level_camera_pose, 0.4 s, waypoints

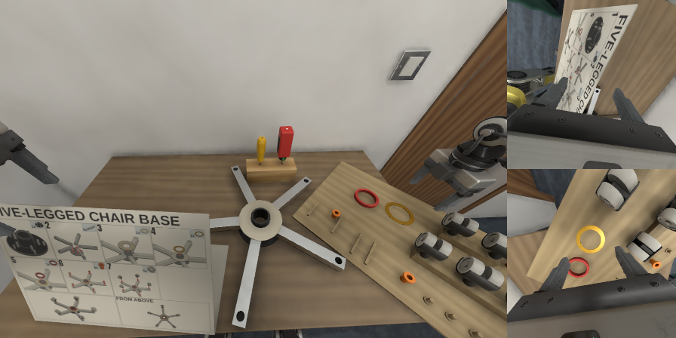R 501 398 288, 0 100 0, 7 0 -100, 84. L -359 226 149, 0 100 0, -12 0 99, 84. Base. Head 0 46. Camera 530, 0 72 69, 100 0 0
R625600322500600500507500400084 L410557287500600500488500599084 B500500500 E500500

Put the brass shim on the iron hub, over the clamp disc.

R625605322500600500507500400100 L410556287500600500488500599084 B501500501
